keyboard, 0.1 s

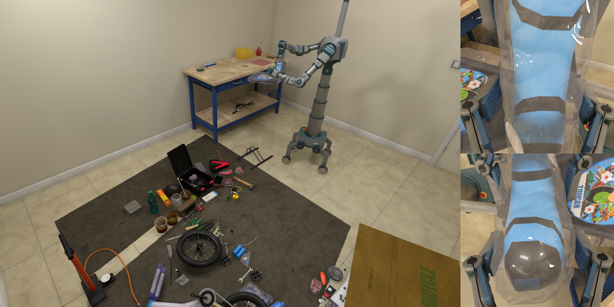R 541 825 2710, 0 100 2, -87 -1 50, 76. L 524 884 2678, 49 31 82, 86 -3 -50, 81. Base. Camera 1966, 1 59 80, 100 -2 0

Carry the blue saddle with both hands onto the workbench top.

R> x9 L> x10 B 0 -28 -3.1
